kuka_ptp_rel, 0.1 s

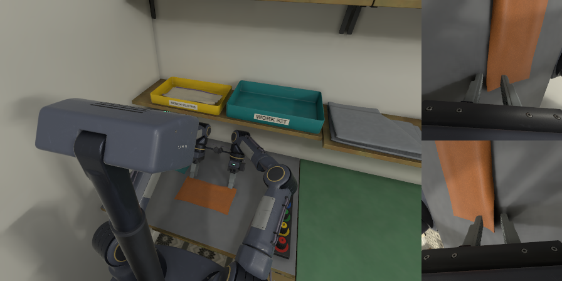R joints 1 69 42 53 -38 109 -50, 502 -63 25, -55 0 -83, 83 -1 -55, 30. L joints -18 60 -18 57 1 100 -81, 503 126 26, -55 0 -84, -84 1 55, 30. Torso joints 334. Base. Camera -167 -180 819, 74 24 -62, 32 -95 1

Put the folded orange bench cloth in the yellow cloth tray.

R: PTP_REL {A1 -0.12, A2 0.06, A3 -0.01, A4 -0.25, A5 0.00, A6 0.14, A7 -0.04}
L: PTP_REL {A1 0.06, A2 0.11, A3 0.00, A4 -0.15, A5 0.00, A6 0.03, A7 -0.03}
